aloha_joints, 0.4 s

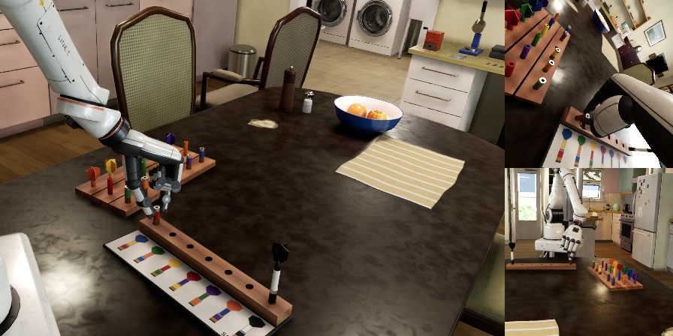R joints -45 8 137 -87 38 88, 455 233 77, 7 -25 -97, 98 18 2, 1, tips 21 49 177, 23 78 178, 9 63 90, -14 60 80, -31 60 72. Torso joints 460. Camera 102 -638 659, 50 74 -45, 85 -51 11
[-0.789, 0.136, 2.394, -1.519, 0.655, 1.533, 0.00, 0.021, 0.049, 0.177, 0.023, 0.078, 0.178, 0.009, 0.063, 0.090, -0.014, 0.060, 0.080, -0.031, 0.060, 0.072, 0.460]

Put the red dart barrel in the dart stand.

[-0.790, 0.159, 2.396, -1.557, 0.650, 1.582, 0.00, 0.022, 0.057, 0.175, 0.024, 0.070, 0.176, 0.009, 0.063, 0.089, -0.015, 0.061, 0.079, -0.030, 0.059, 0.073, 0.460]
